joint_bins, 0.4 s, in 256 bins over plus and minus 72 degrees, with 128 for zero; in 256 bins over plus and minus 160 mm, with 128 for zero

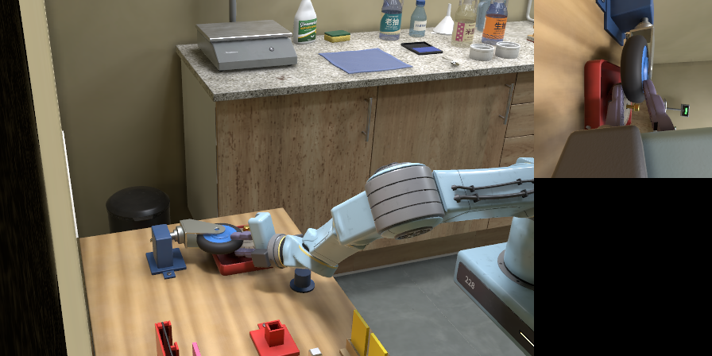R joints -18 74 -48 116 40 -53 -32, 592 -275 55, 62 -73 -30, 19 -23 95, 25. Torso joints 545. Base. Camera 904 829 795, -28 -85 -45, -95 31 2

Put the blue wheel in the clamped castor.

130 128 128 125 127 129 127 4 128 128 128 128
